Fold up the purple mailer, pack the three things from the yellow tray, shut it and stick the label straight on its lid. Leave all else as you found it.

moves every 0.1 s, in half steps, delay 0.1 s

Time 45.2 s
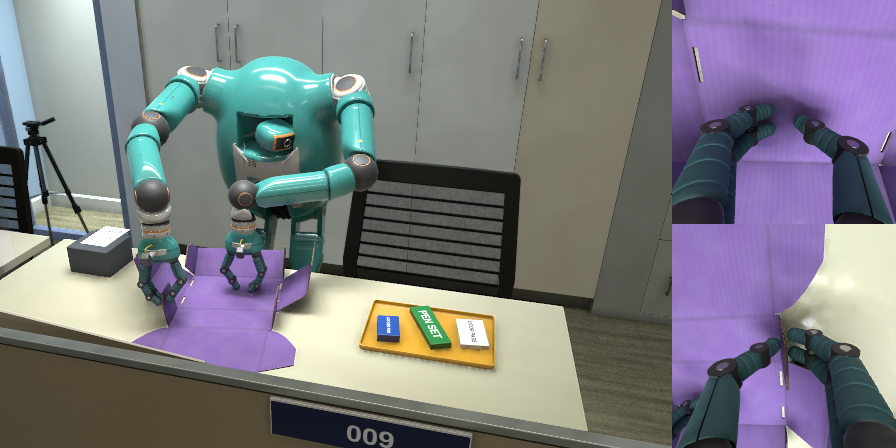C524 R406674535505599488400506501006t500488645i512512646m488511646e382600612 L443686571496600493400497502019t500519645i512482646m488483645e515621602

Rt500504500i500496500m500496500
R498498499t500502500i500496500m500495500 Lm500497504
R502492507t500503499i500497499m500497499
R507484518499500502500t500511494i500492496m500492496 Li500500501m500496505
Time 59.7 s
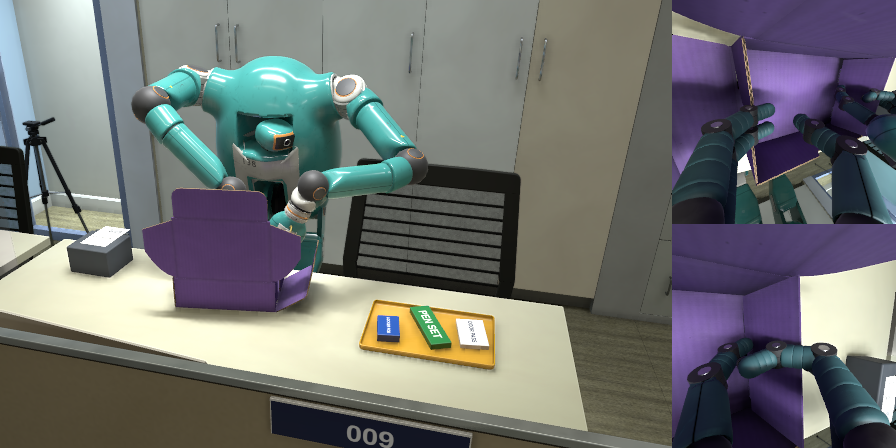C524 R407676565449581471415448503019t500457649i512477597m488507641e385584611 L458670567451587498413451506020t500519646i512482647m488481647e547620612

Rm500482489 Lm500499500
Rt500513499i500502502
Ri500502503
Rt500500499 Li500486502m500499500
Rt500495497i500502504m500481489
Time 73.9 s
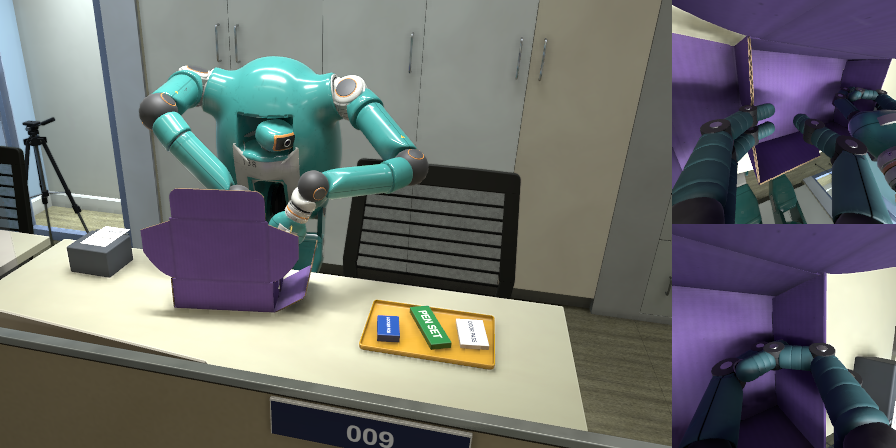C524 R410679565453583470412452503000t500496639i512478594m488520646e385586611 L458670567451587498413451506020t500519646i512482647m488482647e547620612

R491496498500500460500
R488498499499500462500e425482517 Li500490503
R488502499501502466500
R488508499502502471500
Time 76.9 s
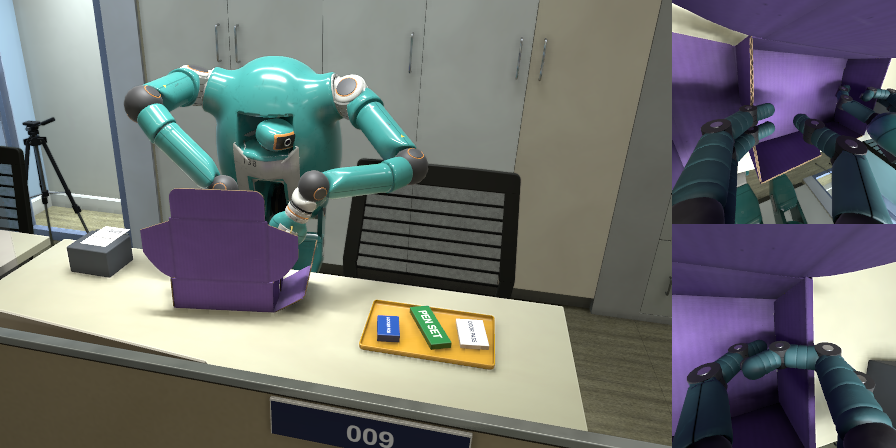C524 R409678565461587469408460504022t500470642i512481596m488537646e379584611 L458670567451587498413451506020t500519646i512482647m488482647e547620612

Ri500495502m500502500
Rt500501500i500494501
Ri500495500
Rt500502499i500498499
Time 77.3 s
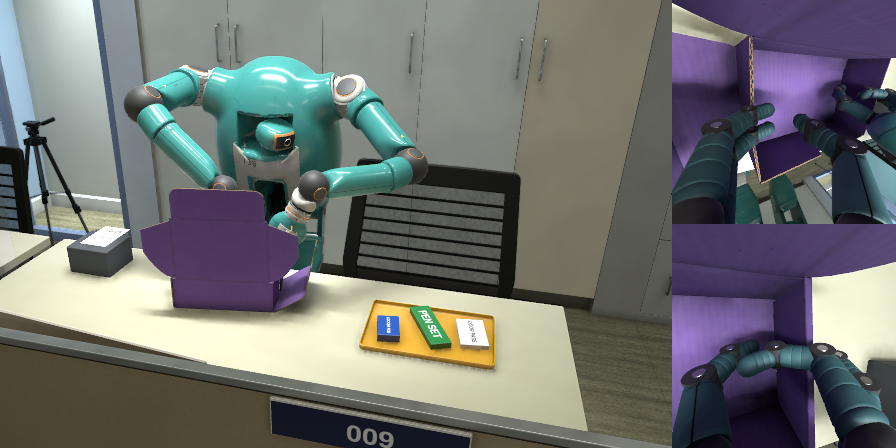C524 R409678565461587470408460504026t500465642i512475598m488541646e379584611 L458670567451587498413451506020t500519646i512482647m488482647e547620612

Rt500501499i500502498 Li500493501
Rt500501499i500507500
R490530503504500495500i500509502
R492530504504500485500i500509502
R492530504502500474500i500508505
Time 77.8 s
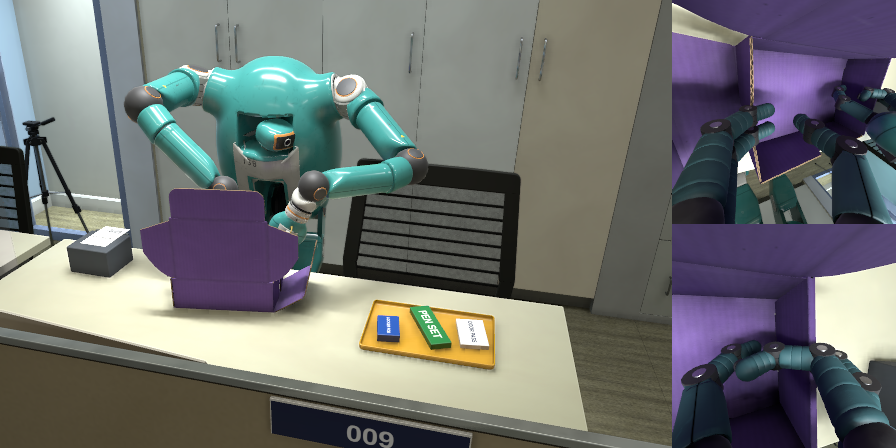C524 R410678564462588469408462503027t500467641i512479594m488541646e378584612 L458670567451587498413451506020t500519646i512482647m488482647e547620612

R490530503501502468500i500505508 Li500493502
R490532503501502466500i500502510
R489534502502500464500i500499507
R488536503503500465500i500497505
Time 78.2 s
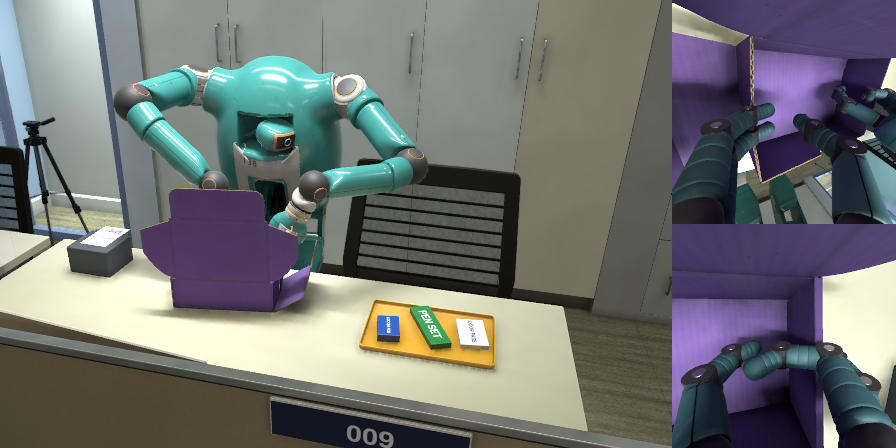C524 R412678564478592468403478504028t500467641i512482596m488541646e371583613 L458670567450587498413451506020t500519646i512482647m488482647e547620612

R485540504505500476500i500495503 Lm500494502
R488546503505500486500i500495503
Ri500498503 Li500494501m500494501
Ri500502503
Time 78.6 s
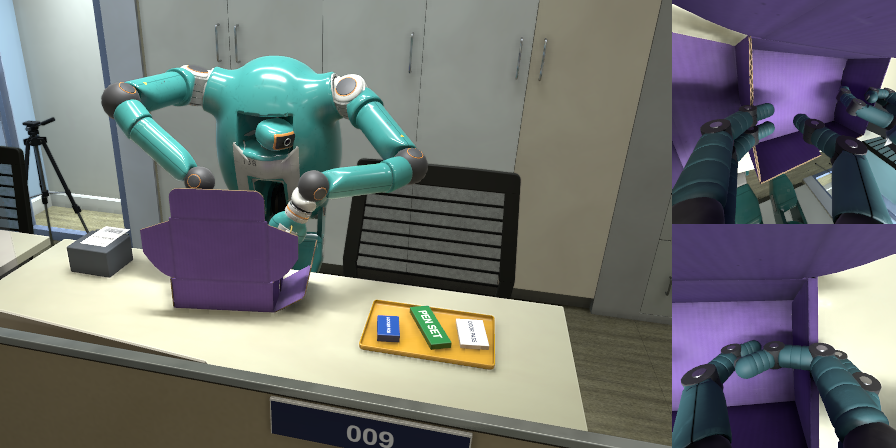C524 R412677564490594467400491504025t500466641i512475597m488541646e364583616 L458670567450587498413451506020t500519646i512481647m488482647e547620612

Ri500506503
Ri500509502
R493544502i500509502 Li500494502
R492530501i500509502
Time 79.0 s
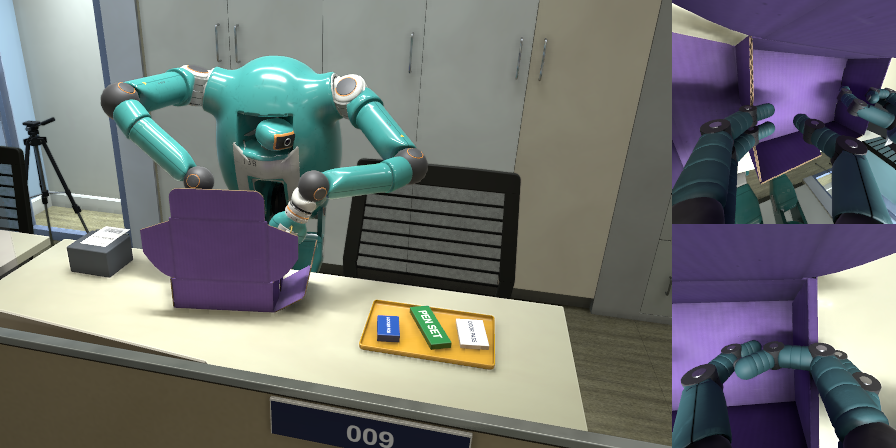C524 R412677564491594467400492504026t500467641i512478595m488541646e364583616 L458670567451587498413451506020t500519646i512482646m488483646e547620612

R491514498i500507506 Li500494502
R491510498i500505510 Li500494502
Ri500502510
Ri500499507
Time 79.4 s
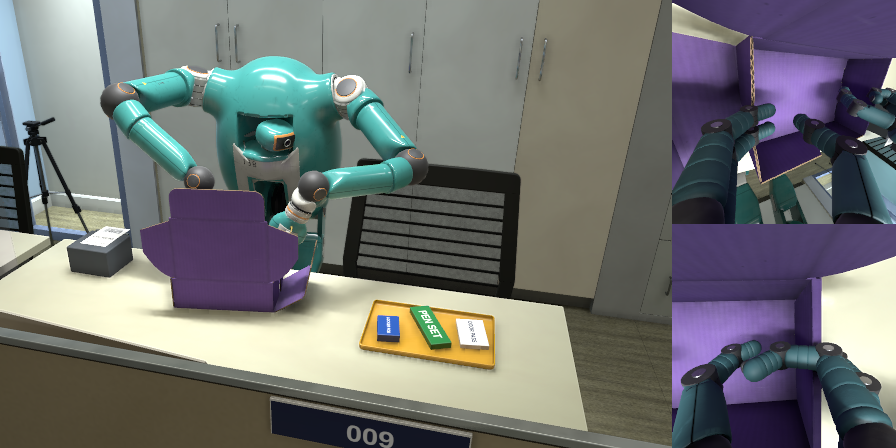C524 R413677564492595469400492503028t500467641i512482595m488541646e363583616 L458670567451587498413451506019t500519646i512483647m488483646e547620612

Ri500496504
R493512500i500494501 Lm500494502
R498504499i500493499
R500498500i500495497
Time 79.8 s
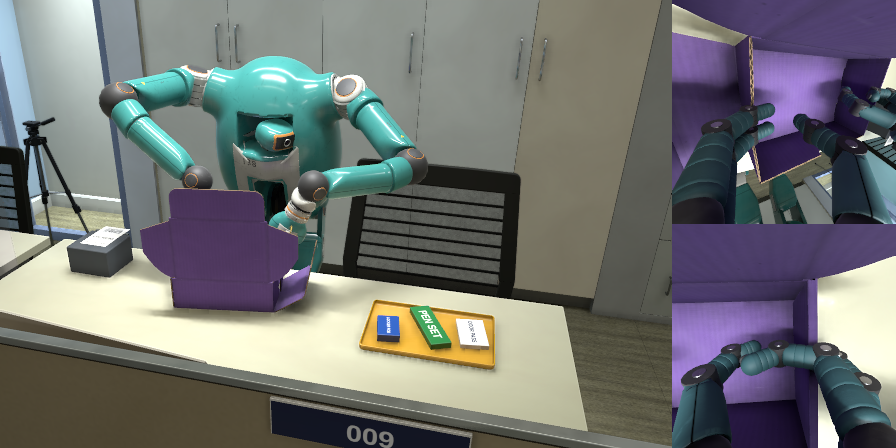C524 R412676564492595469400493504026t500466641i512477600m488541646e362583616 L458670567451587498413451506020t500519646i512482647m488481647e547620612

R492496504502502497500i500499495
R480500507t500501499i500503498e482490507 Lm500496501
R484516505t500502498i500504500
R493530502t500500497i500504501
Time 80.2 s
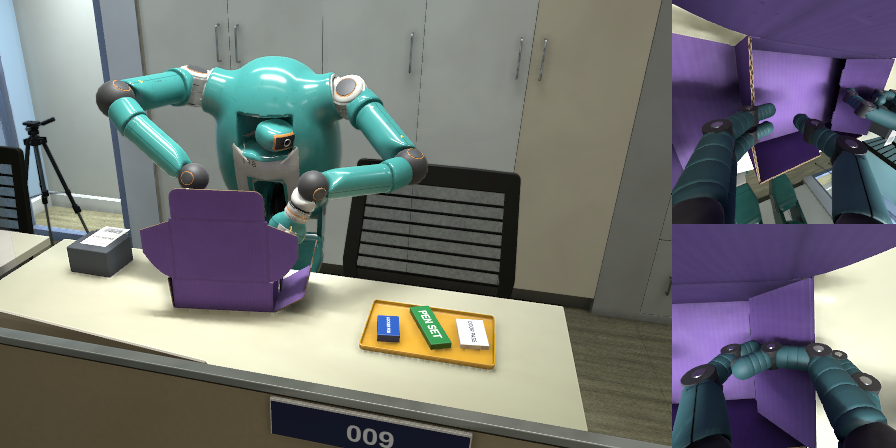C524 R410675565493595469400495505025t500466641i512474596m488541646e360581617 L458670567451587498413451506020t500519646i512483647m488481647e547620612

R499534502t500499497i500504502 Li500493502
R499542502t500499497i500505506 Li500493501m500497501
R496542502t500504497i500507510 Li500493501
R493542502504500498500t500506499i500507514 Li500493501
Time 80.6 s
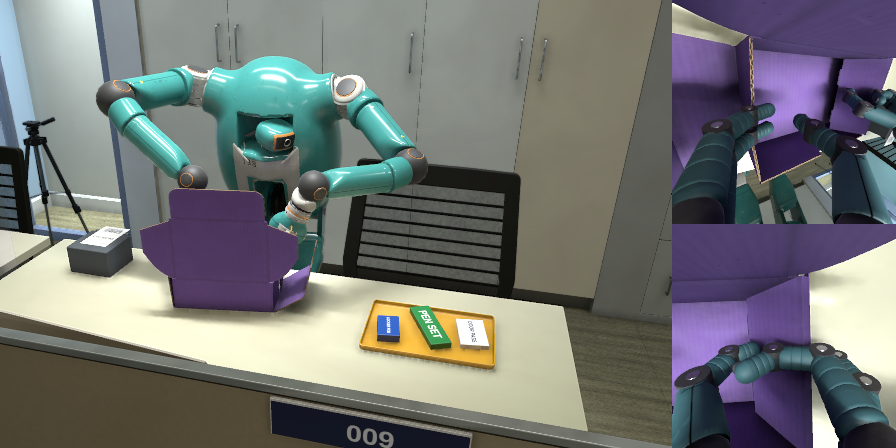C524 R410677565493594468400494505027t500466637i512478593m488541646e361582617 L458670567450587498413451506020t500519646i512482647m488481647e547620612

Rt500509499i500507515
Rt500510499
Rt500510499i500505512 Lm500496501
Rt500507499i500503508
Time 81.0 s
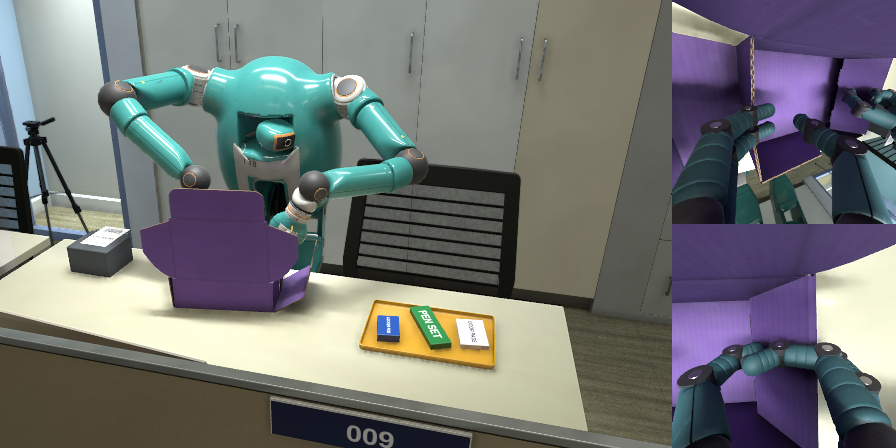C524 R411676565493594467400494504021t500473636i512480600m488541646e362582616 L458670567450587498413451506020t500519646i512482646m488482647e547620612

Rt500502500i500501505
Rt500496501i500500501
hold
Lm500495501
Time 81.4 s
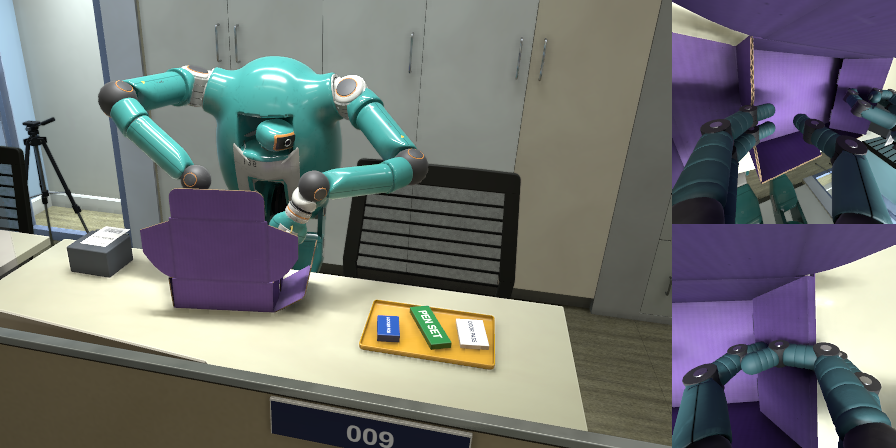C524 R411676565492594467400493505019t500474637i512477598m488541646e361582616 L458670567451587498413451506019t500519646i512482646m488483647e547620611

Rt500492504i500502500 Lm500495500
R490542503t500491504i500503501
Rt500490503i500505502 Lm500494501
Ri500505507
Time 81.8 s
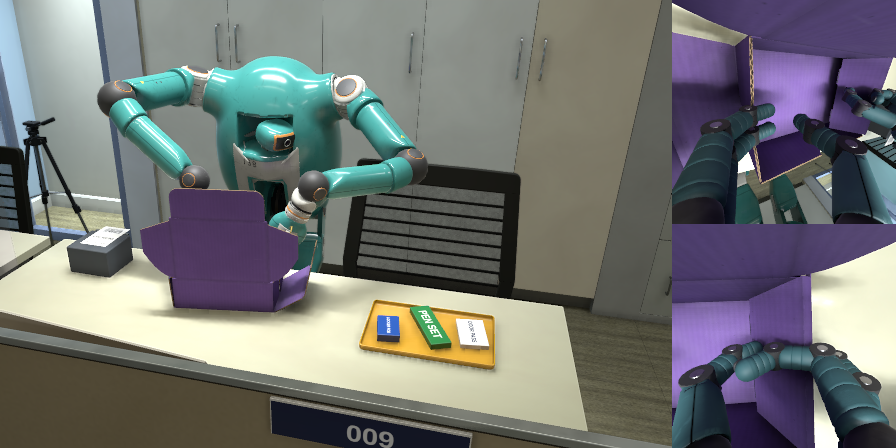C524 R410677565492594467400493505027t500465641i512477593m488541646e361582616 L458670567451587498413451506019t500519646i512482646m488483646e547620611

Rt500498499i500506512
Ri500507514 Li500493502
Lm500494501
Lm500493502
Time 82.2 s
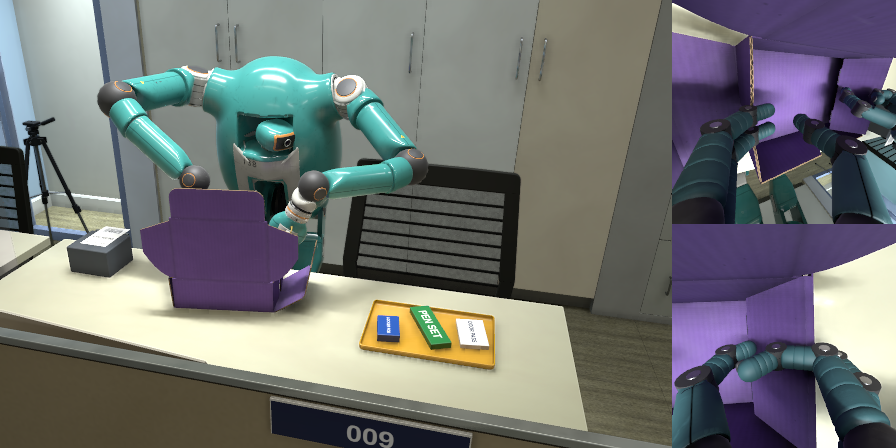C524 R411677565492594467400494505032t500461640i512479595m488541646e361582616 L458670567450587498413451506020t500519646i512482646m488483646e547620611

hold
hold
R493520500
R498502499504502498500 Li500493502
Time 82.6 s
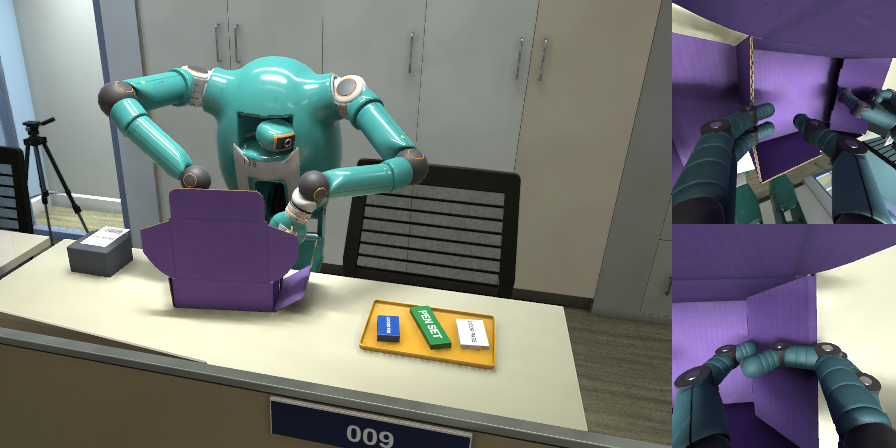C524 R411677565492594467400493504032t500462640i512480597m488541646e362582616 L458670567450587498413451506020t500519646i512482647m488482646e547620611

R493498500503502510500i500497498
R489498502503500522500i500493493
R489500502503500530500i500493491
R491500498503500530500i500496495
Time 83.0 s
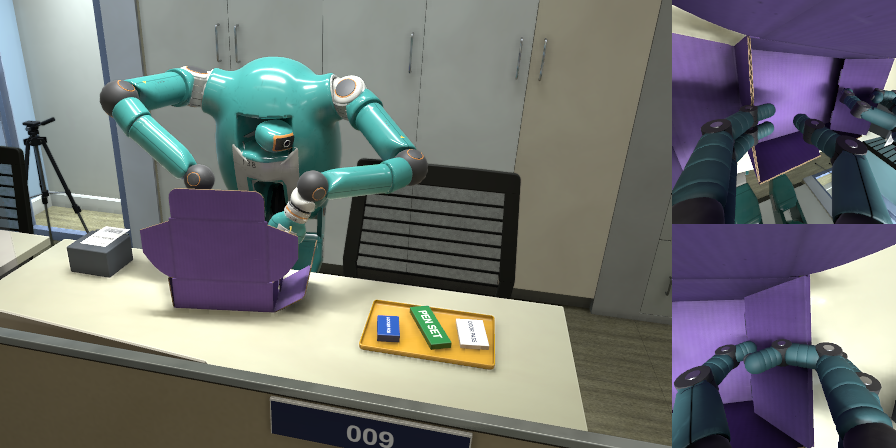C524 R409675565481593470402482505031t500461640i512478597m488541646e368581614 L458670567451587498413451506020t500519646i512482647m488481647e547620611

R491502498503500530500i500501500 Lm500495501
R493504500502500527500i500502503 Lm500496501
R494506501501500516500i500503503
R497506500501500506500
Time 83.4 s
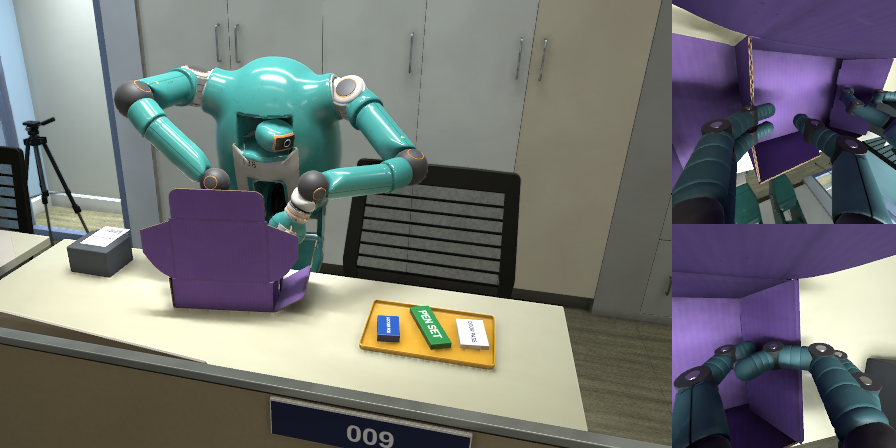C524 R407675565463588471407462505031t500461640i512477596m488541646e376581612 L458670567451587498413451506020t500519646i512482647m488481647e547620611

hold
Lm500497501
hold
hold
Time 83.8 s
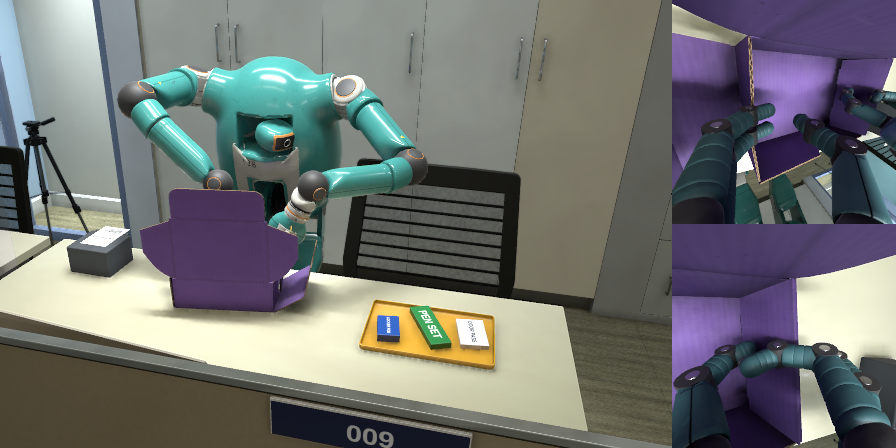C524 R407675565462588471408461505032t500461640i512478597m488541646e376581612 L458670567451587498413451506020t500519646i512482647m488481647e547620611

R500508500 Lm500497501
R499510502 Li500492502
hold
hold
hold
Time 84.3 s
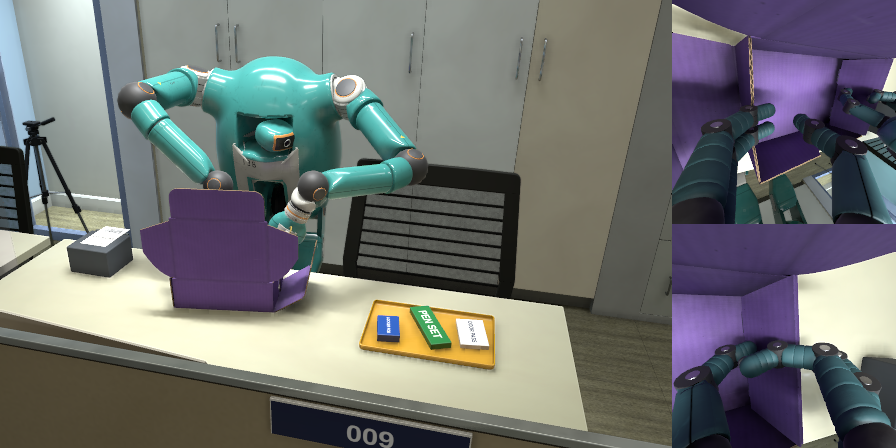C524 R407675566462588471408461505032t500461640i512478597m488541646e376581612 L458670567451587498413451506020t500519646i512482647m488482647e547620612

Rt500493502m500485500
Rm500488502
Rt500491502m500479496
Rt500509499m500480495 Li500491502
Rt500526498m500480494
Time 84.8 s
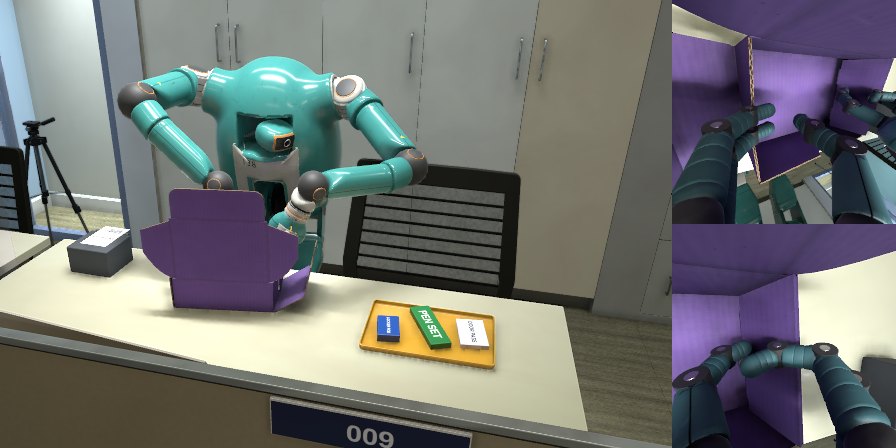C524 R406676566462588471408461505032t500455642i512478597m488528647e376581612 L458670567451587498413451506020t500519646i512482647m488482647e547620612

Rm500481492
Rt500526496m500482491
Rt500525493m500482490
Rt500524491m500483490
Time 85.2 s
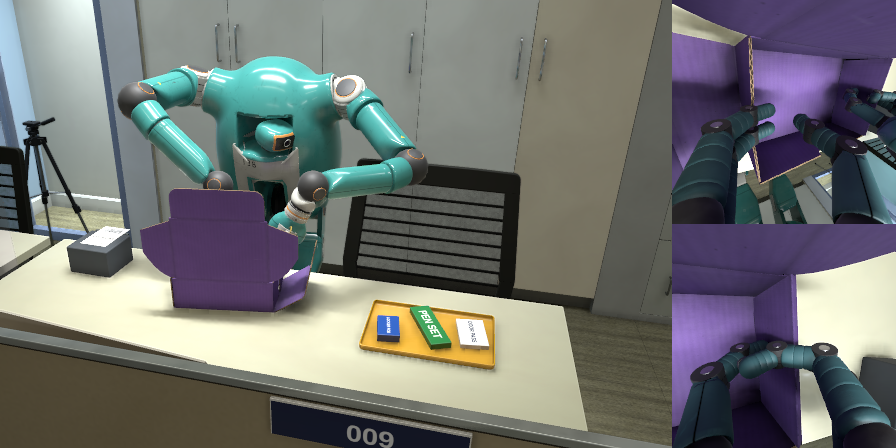C524 R406676566462588471408461505000t500478640i512478596m488510640e376581612 L458670567451587498413451506020t500519646i512482647m488482647e547620611

Rt500524490i500501504m500483490
Rt500523489i500502506
Rt500523488i500502506
R497504498t500523488i500502505m500481489
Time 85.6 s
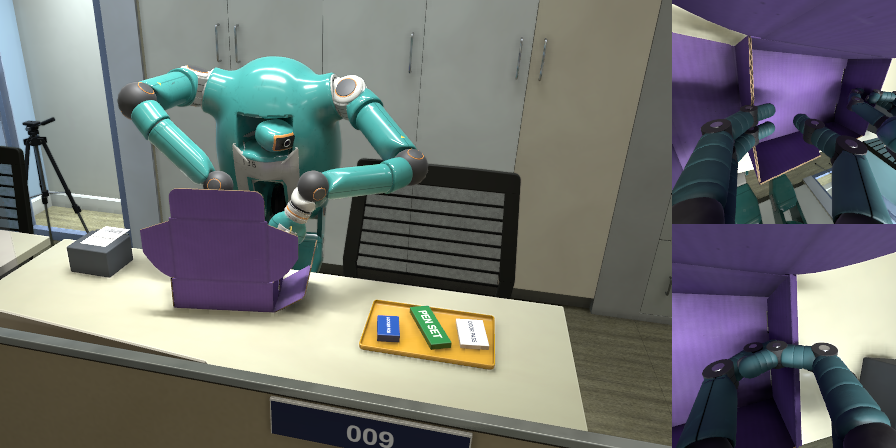C524 R407676566462588471408462504000t500490640i512478599m488511641e376581612 L458670567451587498413451506020t500519646i512482647m488482647e547620612

R496512499
R494522498
R493530500i500499496e510514497
R490538500i500498493
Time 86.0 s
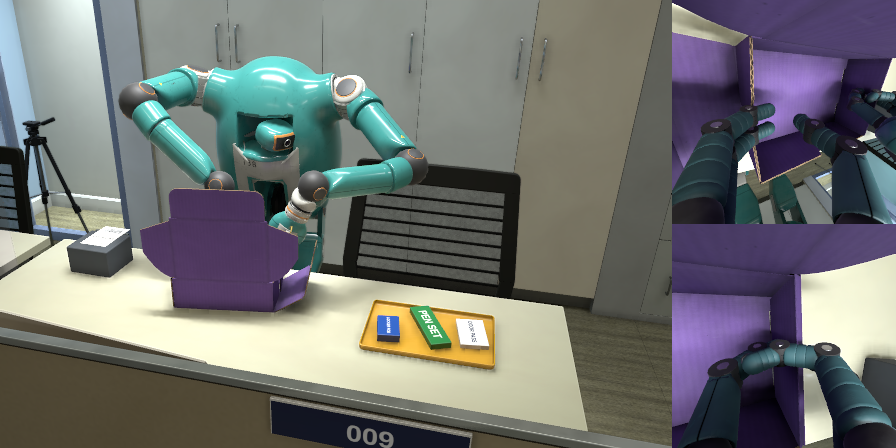C524 R408676566462588470408462504000t500493640i512479600m488513641e377582612 L458670567451587498413451506020t500519646i512482647m488482647e547620612

R488536499i500498492
R484532501i500498495
Ri500498499 Lm500495501
Ri500499504
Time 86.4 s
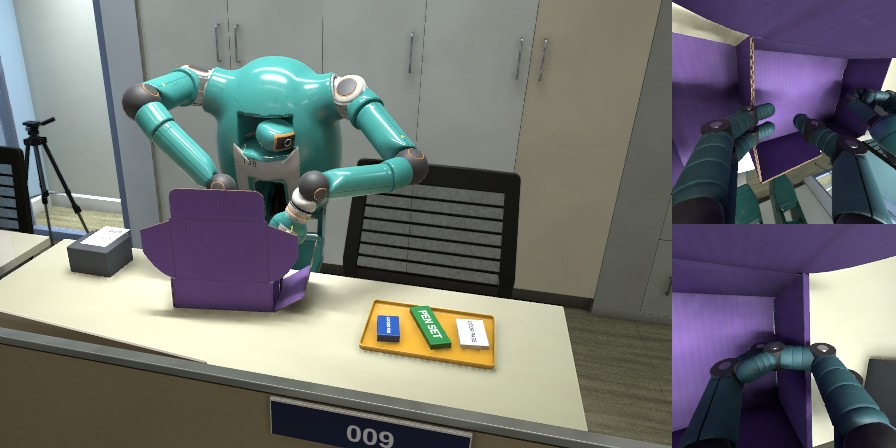C524 R409677565462588470408462504000t500497637i512478592m488517642e378582612 L458670567450587498413451506020t500519646i512482647m488483647e547620612

R484528501503502500500
R484530501501502488500
R486530502501502478500 Li500491503
R489532502500502473500i500504507
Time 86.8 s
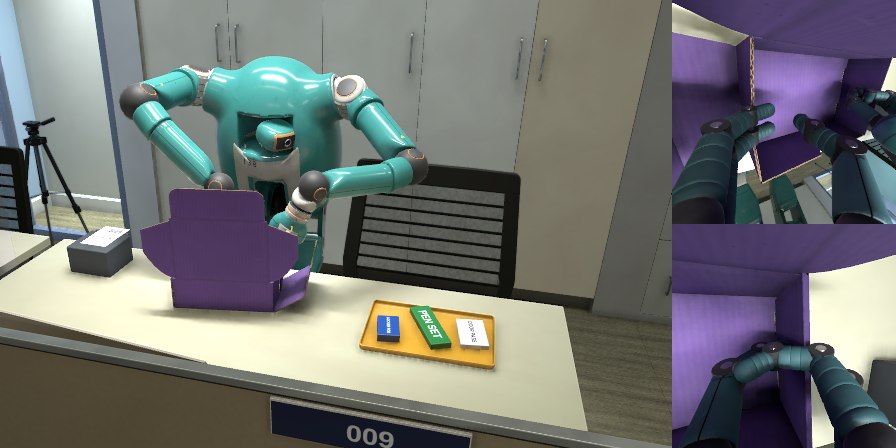C524 R409677565467589469406466504000t500497637i512476593m488518642e376582612 L458670567451587498413451506020t500519646i512482647m488483647e547620611

R492536501501502468500t500516489i500507511
R492538501502502467500t500516489i500507512 Li500491502
R492540501502502467500t500516489i500507514
R494542501501502466500t500516489
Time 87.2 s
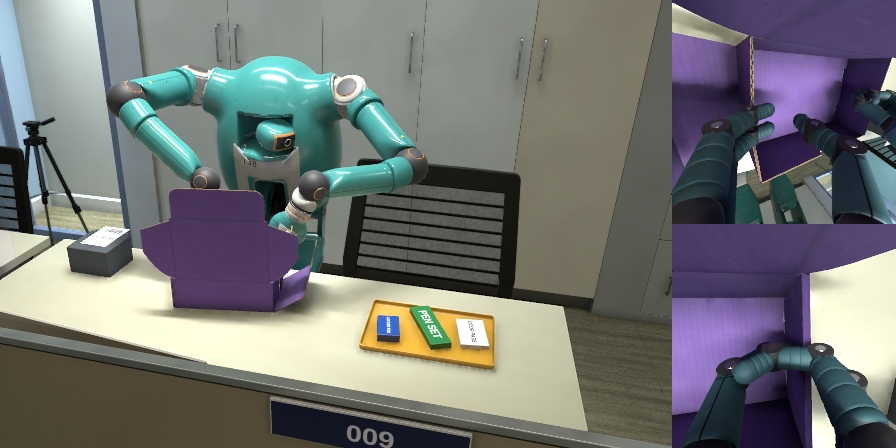C524 R410677565483593469401484504000t500504634i512476592m488523643e368582614 L458670567450587498413451506020t500519646i512482647m488482647e547620612

R494544501502502464500t500516488
R494546501502502464500
R494548501502502467500 Li500492501
R498504493500500500500 L498504493500500500500
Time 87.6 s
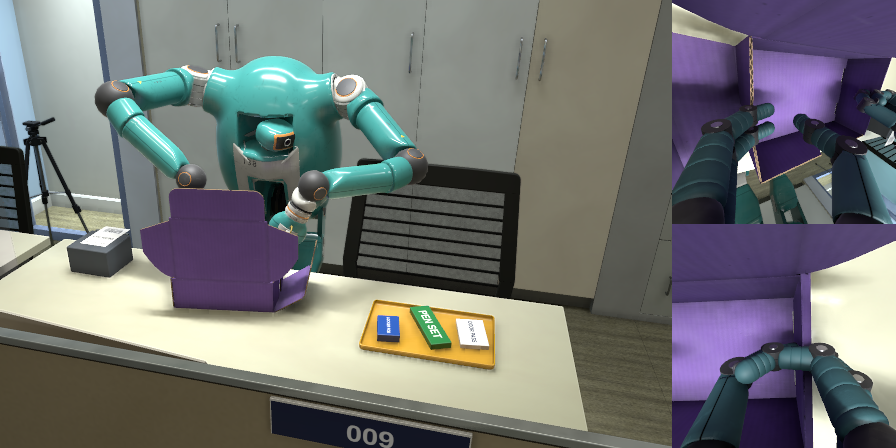C524 R412676565501594467400503504000t500508631i512477593m488529644e357583618 L458670567451587498413451506020t500519646i512481647m488482647e547620611

Lm500495501
Rt500514488i500500505
Ri500498505 Li500495501
R500508500t500515488 Li500496501m500498501
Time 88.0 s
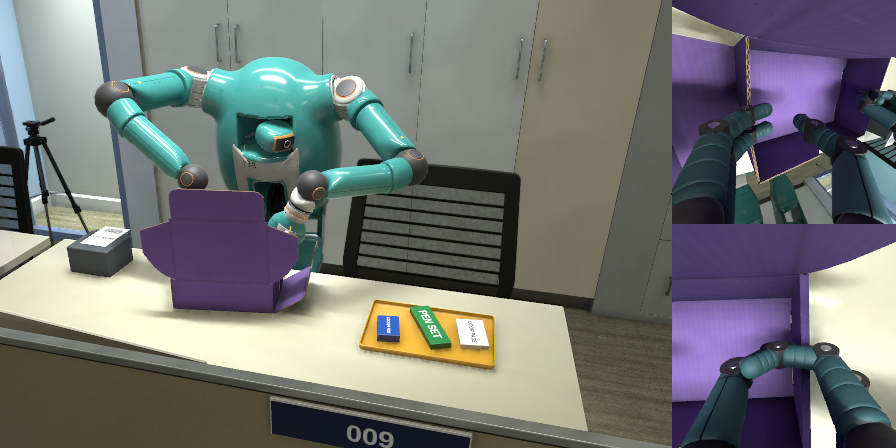C524 R411676564496594467400497504000t500507633i512479597m488527645e360582617 L458669566451587497413451507024t500519646i512478647m488479647e547620611

Ri500497505 Lm500499500
R500516500500500490500 L502510501i500499501m500501500
R502526501500500483500 L502514501i500499500
R502534501502502484500i500501500 L502518501i500500499m500502500
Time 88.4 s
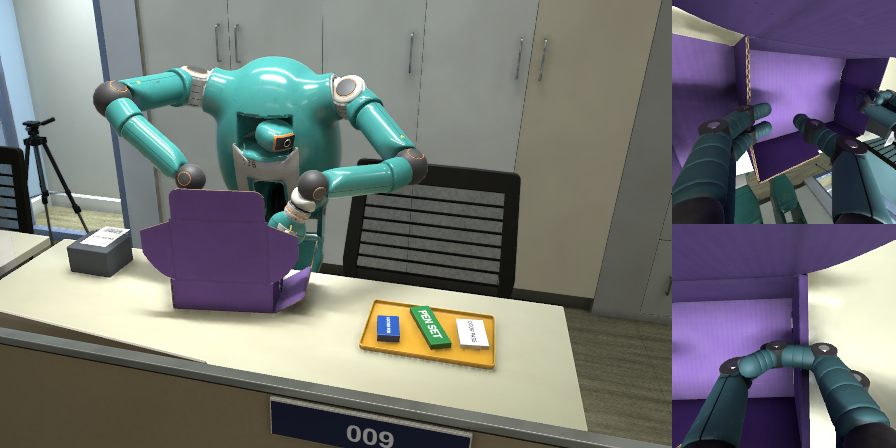C524 R411676564499594467400500503000t500507633i512478598m488527645e359582618 L458669566450587497413451507023t500519646i512478648m488479647e547620611

R502542501503502490500i500502499 L500522500503500500500
R502546501i500503500 L499522502i500500501m500501500
Li500499501m500498500
Ri500502504
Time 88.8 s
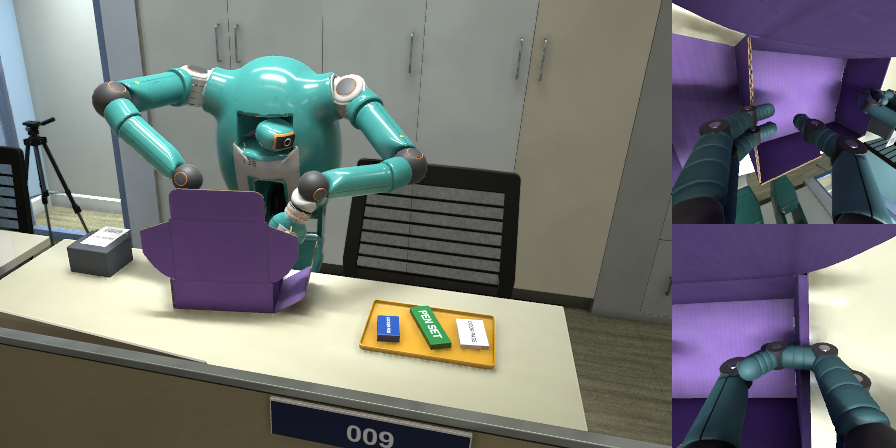C524 R411676564501594466400503504000t500508632i512479595m488528644e357583618 L458670566451587497413451507018t500519646i512483646m488486646e547620611

Ri500502506 Lm500495501
Lm500493502
Li500495502m500492502
Lm500491503
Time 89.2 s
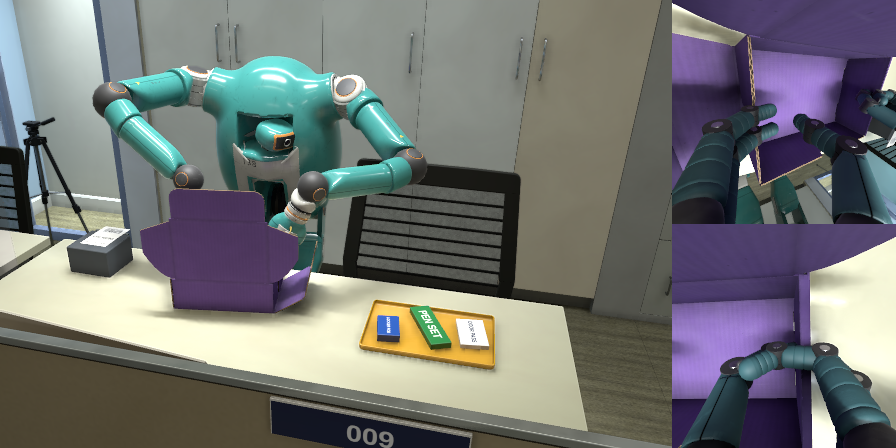C524 R411676564501594466400502504000t500508632i512479595m488528644e358583618 L458670566451587497413451507017t500519646i512484646m488487645e547620611

Li500494502m500490503
hold
Rt500483512i500499504m500502500 Lm500490502
Rt500476512i500499505m500518501 Li500494502m500490502
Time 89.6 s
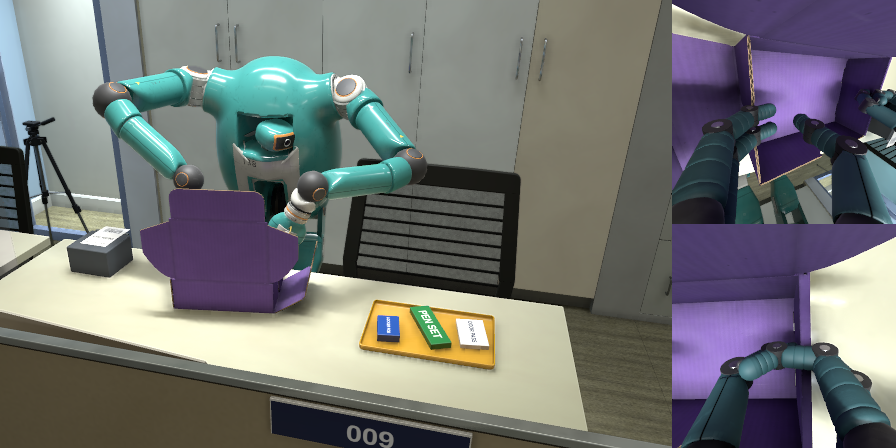C524 R411676564501594466400502504000t500507633i512479595m488529644e358583618 L458670566451587497413451507018t500519646i512483647m488484646e547620611

Ri500499506m500521501 Lm500490502
Rt500482504i500500507m500521500
Rt500495500i500502509m500507500 Li500494501m500491502
Rt500501499i500505511m500496500
